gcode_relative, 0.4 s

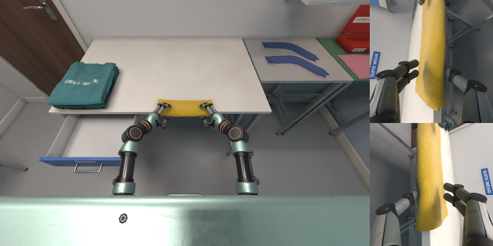R 563 -93 810, 77 53 -35, 41 0 91, 47, tips 0 -32 145, 12 32 146, -12 32 146. L 563 89 811, 77 -53 -35, -41 0 -91, 50, tips 0 34 146, 12 -33 147, -12 -33 147. Base. Head 0 58. Camera 121 0 1409, 53 0 -85, 0 -100 0

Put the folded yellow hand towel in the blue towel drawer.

T1 G91 G1 X5.2 Y0.2 Z0.7 A0.0 B0.0 C0.0 S48.1
T1 M100 (thumb) 0.0 0.4 -0.5
T1 M100 (index) 0.0 -0.9 -0.6
T1 M100 (middle) 0.0 -0.7 -0.6
T2 G91 G1 X5.3 Y0.0 Z1.2 A0.0 B-0.3 C-0.1 S48.5
